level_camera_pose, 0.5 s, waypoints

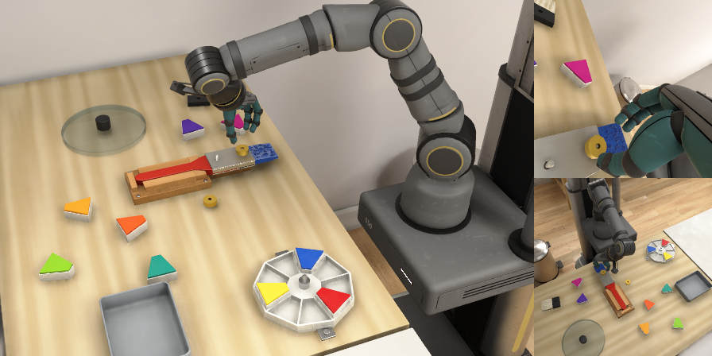R -47 759 1081, 0 100 0, 56 0 83, 36, tips 12 15 104, 18 64 105, 4 64 105. Base. Camera 843, 0 63 78, 100 0 0
R488690520500600500556500583036t500500500i500500500m500500500 B500500500

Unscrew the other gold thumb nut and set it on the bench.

R488697520500600500556500583036t500501500m500499500
